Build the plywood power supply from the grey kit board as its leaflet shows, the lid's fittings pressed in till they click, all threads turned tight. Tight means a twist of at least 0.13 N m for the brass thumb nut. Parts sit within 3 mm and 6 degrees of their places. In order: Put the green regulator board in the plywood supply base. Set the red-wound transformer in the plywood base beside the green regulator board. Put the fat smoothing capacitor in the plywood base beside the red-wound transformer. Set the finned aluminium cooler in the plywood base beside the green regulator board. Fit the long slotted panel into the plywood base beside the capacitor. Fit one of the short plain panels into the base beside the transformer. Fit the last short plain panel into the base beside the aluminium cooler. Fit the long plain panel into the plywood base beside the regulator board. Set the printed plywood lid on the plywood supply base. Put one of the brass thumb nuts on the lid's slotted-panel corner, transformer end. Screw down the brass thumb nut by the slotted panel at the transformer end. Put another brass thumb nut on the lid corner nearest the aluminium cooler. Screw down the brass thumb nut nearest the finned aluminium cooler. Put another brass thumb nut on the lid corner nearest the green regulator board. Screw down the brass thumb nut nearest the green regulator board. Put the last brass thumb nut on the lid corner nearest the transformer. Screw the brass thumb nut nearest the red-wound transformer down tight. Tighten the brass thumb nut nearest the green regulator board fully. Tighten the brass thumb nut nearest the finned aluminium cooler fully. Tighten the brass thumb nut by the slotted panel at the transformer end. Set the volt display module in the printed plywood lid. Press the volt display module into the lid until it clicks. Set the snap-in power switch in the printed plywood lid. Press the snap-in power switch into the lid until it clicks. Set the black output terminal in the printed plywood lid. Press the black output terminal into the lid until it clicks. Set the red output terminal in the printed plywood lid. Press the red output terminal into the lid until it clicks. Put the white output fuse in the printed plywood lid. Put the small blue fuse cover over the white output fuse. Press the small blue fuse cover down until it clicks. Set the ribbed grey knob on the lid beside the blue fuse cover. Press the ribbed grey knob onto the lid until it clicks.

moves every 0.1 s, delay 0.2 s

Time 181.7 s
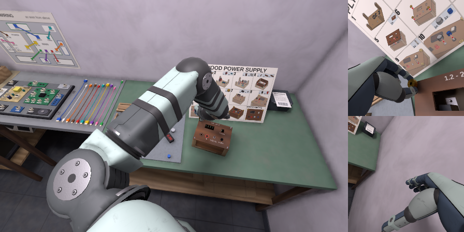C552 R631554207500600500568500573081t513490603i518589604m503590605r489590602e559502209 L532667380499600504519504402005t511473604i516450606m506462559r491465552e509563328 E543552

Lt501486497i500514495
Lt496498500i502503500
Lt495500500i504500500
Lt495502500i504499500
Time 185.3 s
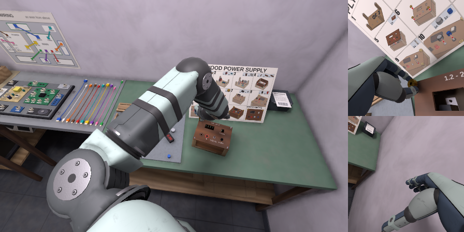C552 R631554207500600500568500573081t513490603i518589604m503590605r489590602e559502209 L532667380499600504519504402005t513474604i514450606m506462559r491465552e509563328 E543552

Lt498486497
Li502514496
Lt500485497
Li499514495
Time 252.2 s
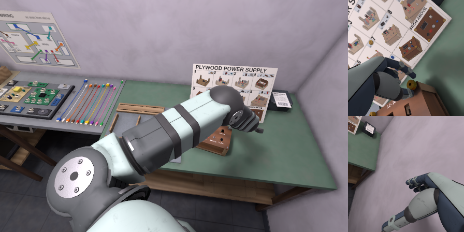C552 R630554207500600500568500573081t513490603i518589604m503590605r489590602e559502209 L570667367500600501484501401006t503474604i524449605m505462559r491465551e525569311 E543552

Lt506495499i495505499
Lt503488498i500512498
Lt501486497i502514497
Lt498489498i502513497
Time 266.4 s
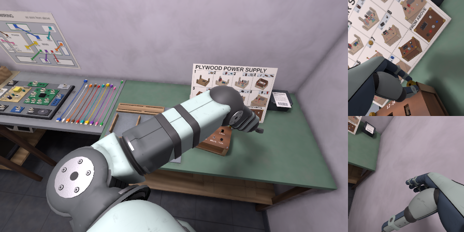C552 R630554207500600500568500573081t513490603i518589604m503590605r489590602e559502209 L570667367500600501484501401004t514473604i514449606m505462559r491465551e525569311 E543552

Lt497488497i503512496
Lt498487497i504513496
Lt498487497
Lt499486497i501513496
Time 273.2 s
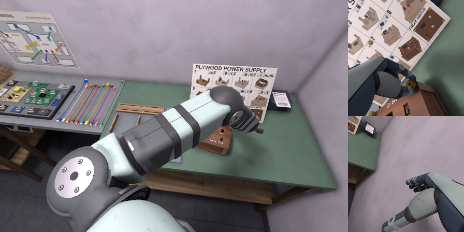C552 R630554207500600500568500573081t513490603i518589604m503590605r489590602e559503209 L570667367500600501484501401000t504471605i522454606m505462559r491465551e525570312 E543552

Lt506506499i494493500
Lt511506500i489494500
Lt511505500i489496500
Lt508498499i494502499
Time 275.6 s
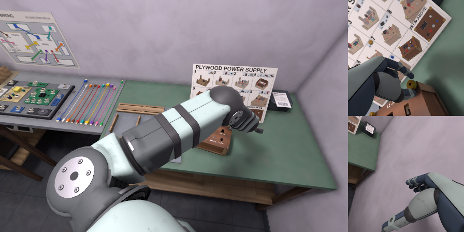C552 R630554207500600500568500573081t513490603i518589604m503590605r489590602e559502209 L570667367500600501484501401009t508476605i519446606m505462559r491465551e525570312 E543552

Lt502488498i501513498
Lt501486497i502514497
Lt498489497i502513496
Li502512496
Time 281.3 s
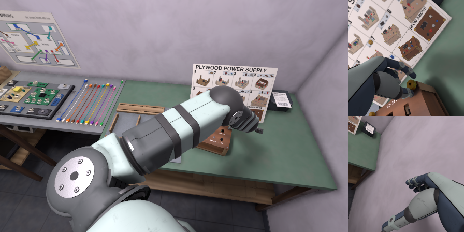C552 R630554207500600500568500573081t513490603i518589604m503590605r489590602e559502209 L570667367500600501484501401004t502473605i525450606m505462559r491465551e525570311 E543552

Lt506495499i495505499
Lt503488498i500511498
Lt501486497i501514497
Lt498489497i502513496
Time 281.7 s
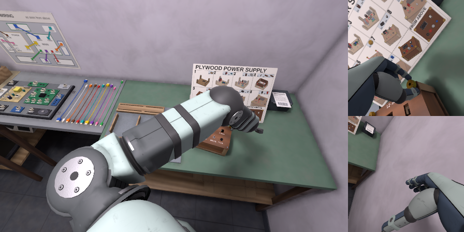C552 R630554207500600500568500573081t513490603i518589604m503590605r489590602e559502209 L570667367500600501484501401010t514477605i513446605m505462559r491465551e525570312 E543552

hold
Lt497489497i503512496
Li503512496
Lt497488497i503513496
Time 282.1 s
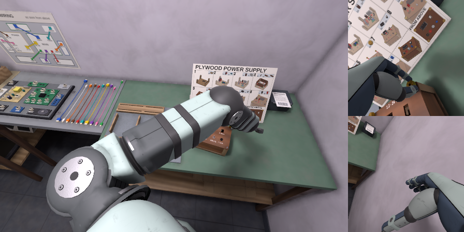C552 R630554207500600500568500573081t513490603i518589604m503590605r489590602e559502209 L570667367500600501484501401004t513472604i513449605m505462559r491465551e525570311 E543552

Lt498487497i502513496
Lt499486497i502513496
hold
Lt501486497i499512496
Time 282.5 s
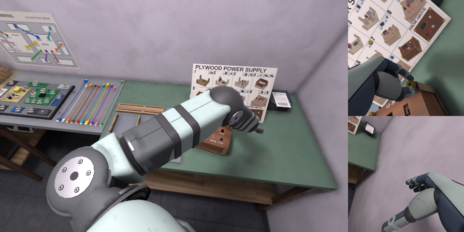C552 R630554207500600500568500573081t513490603i518589604m503590605r489590602e559502209 L570667367500600501484501401003t510472605i518451606m505462559r491465551e525570312 E543552

Lt496499500i503499500
Lt494501500i505497500
Lt495502499i505496500
Lt499504499i500494500
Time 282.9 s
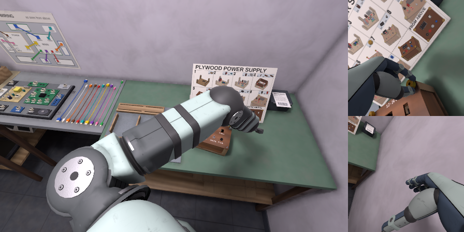C552 R630554207500600500568500573081t513490603i518589604m503590605r489590602e559502209 L570667367500600501484501401000t505471605i522454605m505462559r491465551e525570312 E543552

Lt506506500i494493500
Lt511506500i489494500
Lt512504500i489496500
Lt508498500i493502500
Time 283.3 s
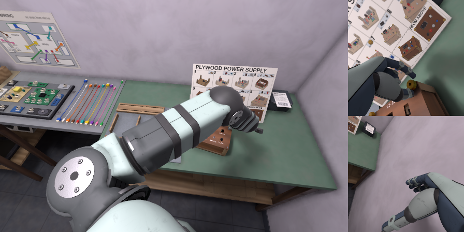C552 R630554207500600500568500573081t513490603i518589604m503590605r489590602e559502209 L570667367500600501484501401007t503474604i523448605m505462559r491465551e525570311 E543552

Lt504491499i498509499
Lt501486497i501515497
Lt498488497i502514496
hold
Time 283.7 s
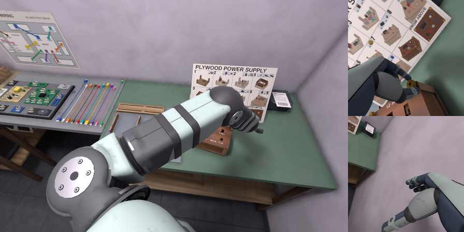C552 R630554207500600500568500573081t513490603i518589604m503590605r489590602e559502209 L570667367500600501484501401008t514475604i513447605m505462559r491465551e525570312 E543552

Lt498489497i503512496
Lt497488497
Li503513496
Lt498487497i503513496
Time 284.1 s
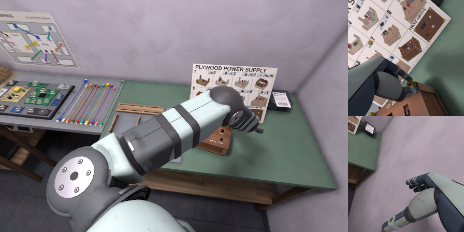C552 R630554207500600500568500573081t513490603i518589604m503590605r489590602e559502209 L570667367500600501484501401004t513472604i514449606m505462559r491465551e525570311 E543552

Lt498487497
Lt499486497i501513496
hold
Lt496498500i503501500
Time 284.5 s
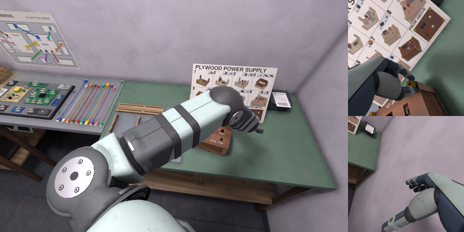C552 R630554207500600500568500573081t513490603i518589604m503590605r489590602e559502209 L570667367500600501484501401002t509471605i520452605m505462559r491465551e525570312 E543552

Lt495500500i504497501
Lt494501500i505496501
Lt498502499i502495500
Lt503505500i496494500
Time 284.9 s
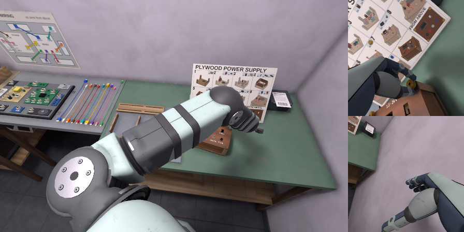C552 R630554207500600500568500573081t513490603i518589604m503590605r489590602e559502209 L570667367500600501484501401001t503471605i524453606m505462559r491465551e525570312 E543552

Lt510506500i491494500
Lt512506500i488495500
Lt509501499i491500499
Lt505494498i496506498
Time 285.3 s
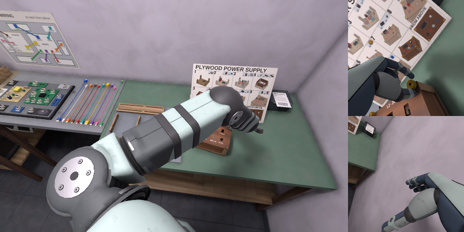C552 R630554207500600500568500573081t513490603i518589604m503590605r489590602e559502209 L570667367500600501484501401009t507476605i519446606m505462559r491465551e525570312 E543552

Lt502488497i501512497
Lt501486497i502514497
Lt498489498i502513497
hold
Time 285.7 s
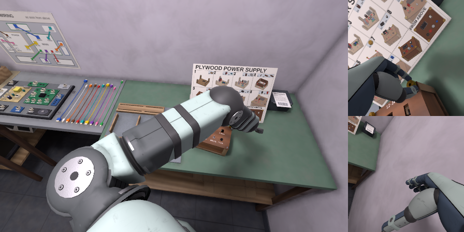C552 R630554207500600500568500573081t513490603i518589604m503590605r489590602e559502209 L570667367500600501484501401005t514473604i514449605m505462559r491465551e525570311 E543552

Lt497489497i502512496
Lt497488497i503513496
Li504513496
Lt498487497
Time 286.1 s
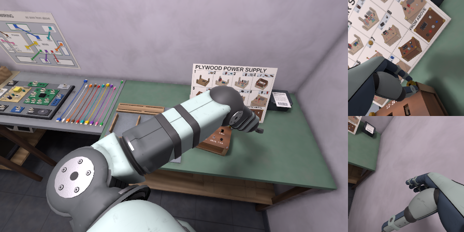C552 R630554207500600500568500573081t513490603i518589604m503590605r489590602e559502209 L570667367500600501484501401004t513472605i514449606m505462559r491465551e525570312 E543552

Lt499486497i501513496
Li500512496
Li499512496
Lt495499500i504500500
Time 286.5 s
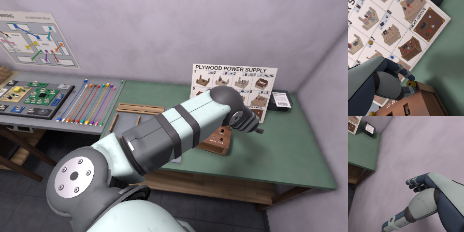C552 R630554207500600500568500573081t513490603i518589604m503590605r489590602e559502209 L570667367500600501484501401001t508471605i520452606m505462559r491465551e525570312 E543552

Lt494501500i505496500
Lt495502499i504495500
Lt500504499i499493500
Lt507506500i493493501
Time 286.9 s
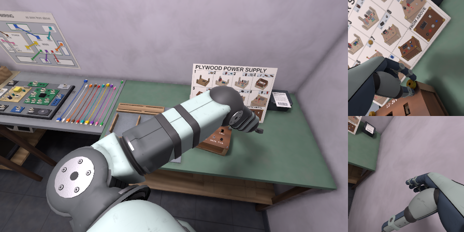C552 R630554207500600500568500573081t513490603i518589604m503590605r489590602e559502209 L570667367500600501484501401001t502471605i524453605m505462559r491465551e525570312 E543552

Lt512506500i489494500
L499499499t511503500i490498500
Lt507497499i494504499
Lt503490498i499511498
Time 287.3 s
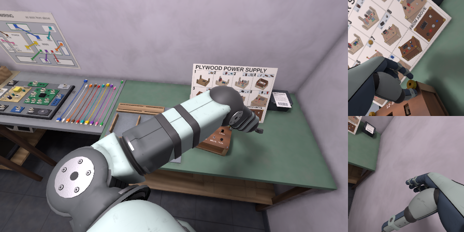C552 R630554207500600500568500573081t513490603i518589604m503590605r489590602e559502209 L570667367500600501484501401011t510477605i517445606m505462559r491465551e525570312 E543552

Lt501486497i501514497
Lt498489498i502513497
Li502512496
Lt498489497i503512496
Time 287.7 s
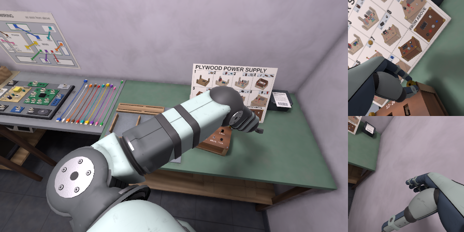C552 R630554207500600500568500573081t513490603i518589604m503590605r489590602e559502209 L570667367500600501484501401004t514472604i513449606m505462559r491465551e525570311 E543552

Lt498489497i503513496
Lt498488497
Lt498487497i502513496
hold
Lt499486497i501513496
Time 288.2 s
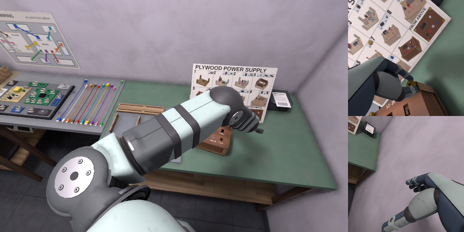C552 R630554207500600500568500573081t513490603i518589604m503590605r489590602e559502209 L570667367500600501484501401004t512472605i517450606m505462559r491465551e525570312 E543552

hold
Lt495498500i504501500
Lt494500500i505497500
Lt494501500i505496500
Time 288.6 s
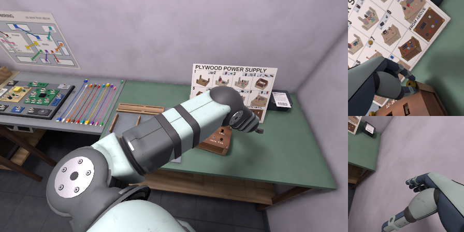C552 R630554207500600500568500573081t513490603i518589604m503590605r489590602e559502209 L570667367500600501484501401000t507471605i521454606m505462559r491465551e525570312 E543552

Lt498503499i501495500
Lt505506499i495494500
Lt511506499i490494500
Lt512505500i489495500
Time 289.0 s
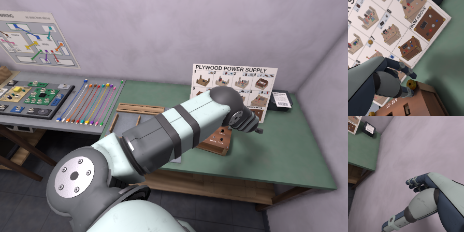C552 R630554207500600500568500573081t513490603i518589604m503590605r489590602e559502209 L570667367500600501484501401003t501472605i526451606m505462559r491465551e525570311 E543552

Lt508500500i492501500
Lt504493499i497508499
Lt502487497i501514497
Lt498487497i502514496
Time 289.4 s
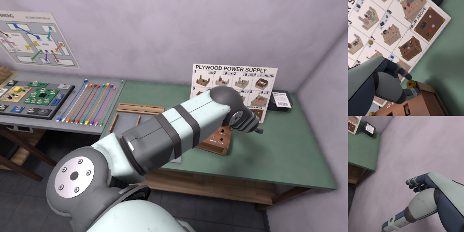C552 R630554207500600500568500573081t513490603i518589604m503590605r489590602e559502209 L570667367500600501484501401011t513477605i514445606m505462559r491465551e525570312 E543552

hold
Lt497489497i502512496
Li503512496
Lt498488497i503513496
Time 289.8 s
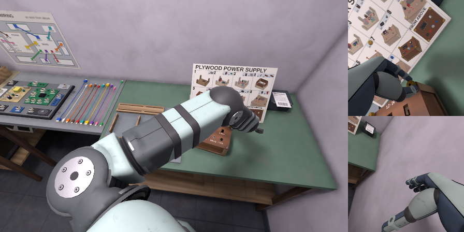C552 R630554207500600500568500573081t513490603i518589604m503590605r489590602e559502209 L570667367500600501484501401004t513472604i513449606m505462559r491465551e525570311 E543552

Lt498488497i503513496
Lt499487498i502513496
Li501513496
Lt500486497
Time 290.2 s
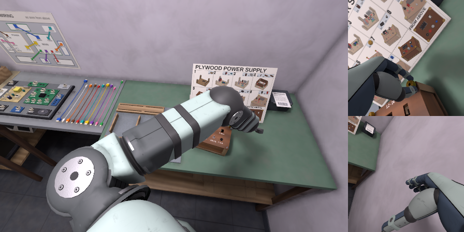C552 R630554207500600500568500573081t513490603i518589604m503590605r489590602e559502209 L570667367500600501484501401003t511472605i517450606m505462559r491465551e525570312 E543552

Lt495497499i502501500
Lt495499499i504499500
Lt494501500i505497500
Lt497502500i503496500
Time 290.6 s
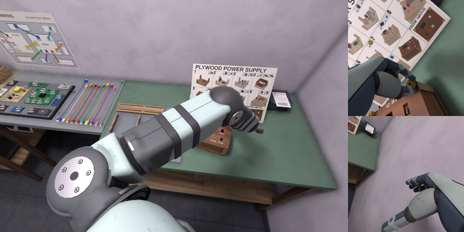C552 R630554207500600500568500573081t513490603i518589604m503590605r489590602e559503209 L570667367500600501484501401000t506471605i521454605m505462559r491465551e525570312 E543552

Lt502505500i498494500
Lt509506500i492493500
Lt512506500i489495500
Lt510502500i491499500
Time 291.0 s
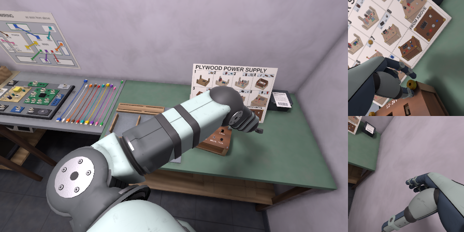C552 R630554207500600500568500573081t513490603i518589604m503590605r489590602e559502209 L570667367500600501484501401004t502473605i525450606m505462559r491465551e525570311 E543552

Lt506495499i495505499
Lt502488498i499511498
Lt501485497i501514497
Lt498489497i502513497
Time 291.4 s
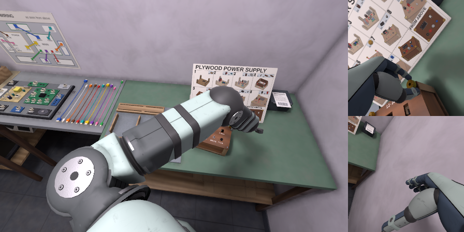C552 R630554207500600500568500573081t513490603i518589604m503590605r489590602e559502209 L570667367500600501484501401010t514477605i514446605m505462559r491465551e525570312 E543552

Lt497490497i502512496
Lt497489497i503512496
hold
Lt497488497i503513496
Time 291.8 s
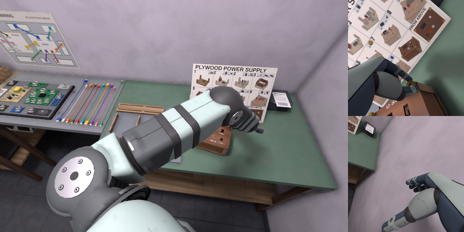C552 R630554207500600500568500573081t513490603i518589604m503590605r489590602e559502209 L570667367500600501484501401004t514472605i514449606m505462559r491465551e525570312 E543552

Lt498487497i502513496
Li502513496
Lt500486497
Li499512496
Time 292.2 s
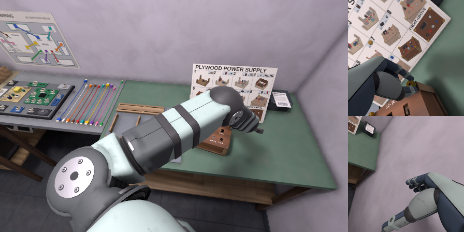C552 R630554207500600500568500573081t513490603i518589604m503590605r489590602e559502209 L570667367500600501484501401003t510472605i518451606m505462559r491465551e525570312 E543552

Lt495498500i503500500
Lt493501499i505497500
Lt494502499i505496500
Lt499504499i500494500
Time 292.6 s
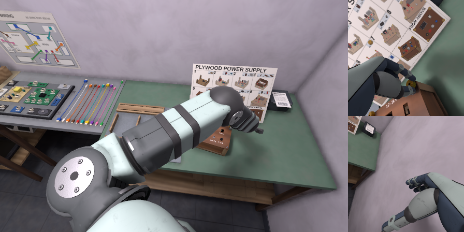C552 R630554207500600500568500573081t513490603i518589604m503590605r489590602e559502209 L570667367500600501484501401000t506471605i521454606m505462559r491465551e525570312 E543552

Lt506506500i494493500
Lt511506500i489494500
Lt512504500i490496500
Lt508498499i494503499
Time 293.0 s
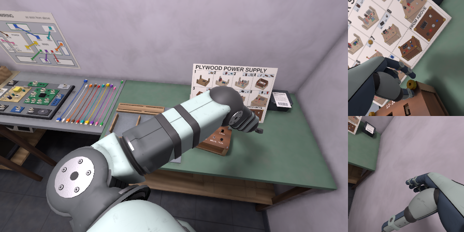C552 R630554207500600500568500573081t513490603i518589604m503590605r489590602e559502209 L570667367500600501484501401007t503474604i523448605m505462559r491465551e525570311 E543552

Lt504491498i498509498
Lt501486497i501514497
Lt498488498i502514497
hold
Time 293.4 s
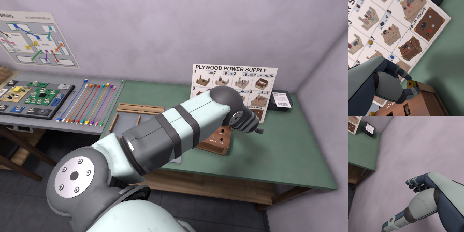C552 R630554207500600500568500573081t513490603i518589604m503590605r489590602e559502209 L570667367500600501484501401008t514475604i513447605m505462559r491465551e525570312 E543552

Lt497489497
Li503512496
Lt498488497
Lt498487497i503513496
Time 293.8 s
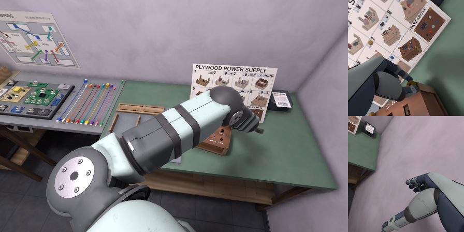C552 R630554207500600500568500573081t513490603i518589604m503590605r489590602e559502209 L570667367500600501484501401004t513472604i514449606m505462559r491465551e525570312 E543552

hold
Li500513496
Lt501486497
Lt496498500i503501500
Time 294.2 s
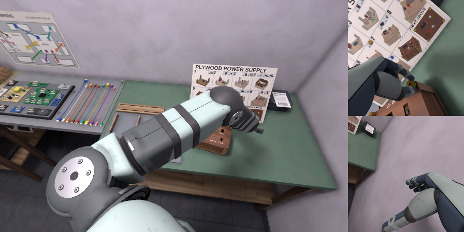C552 R630554207500600500568500573081t513490603i518589604m503590605r489590602e559502209 L570667367500600501484501401002t509471605i519452606m505462559r491465551e525570312 E543552

Lt494500500i504498500
Lt494501500i505496500
Lt497502500i502495500
Lt504505500i497494500
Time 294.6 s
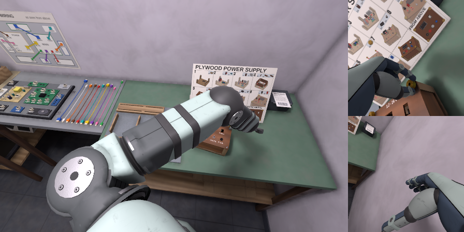C552 R630554207500600500568500573081t513490603i518589604m503590605r489590602e559502209 L570667367500600501484501401001t504471605i523454606m505462559r491465551e525570312 E543552

Lt510506500i491494500
L499499499t513505500i489495500
Lt509501499i491500500
Lt505494499i496506499
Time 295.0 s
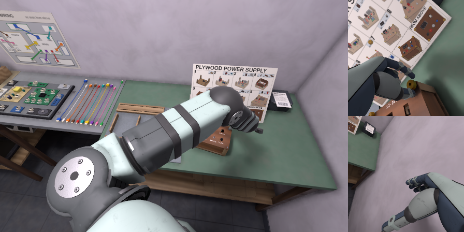C552 R630554207500600500568500573081t513490603i518589604m503590605r489590602e559502209 L570667367500600501484501401008t505475605i521447606m505462559r491465551e525570311 E543552

Lt501488497i500513497
Lt501486497i502514497
Lt497489497i502513496
hold
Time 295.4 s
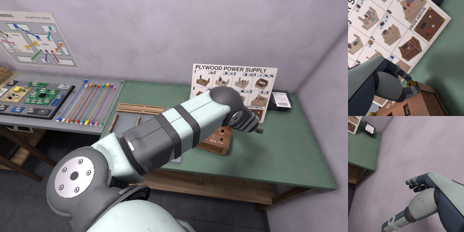C552 R630554207500600500568500573081t513490603i518589604m503590605r489590602e559502209 L570667367500600501484501401005t514473604i513448605m505462559r491465551e525570312 E543552

Lt497489497i503512496
Li504513496
Lt498488497
Lt498487497i502513496
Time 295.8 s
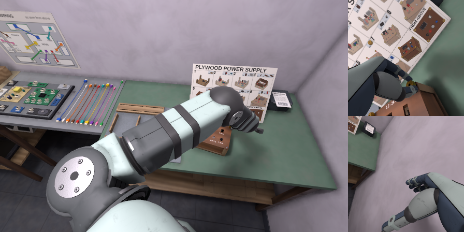C552 R630554207500600500568500573081t513490603i518589604m503590605r489590602e559502209 L570667367500600501484501401004t512472605i515450606m505462559r491465551e525570311 E543552

Lt499486497
Li500512496
Li499512496
Lt495499500i504500500
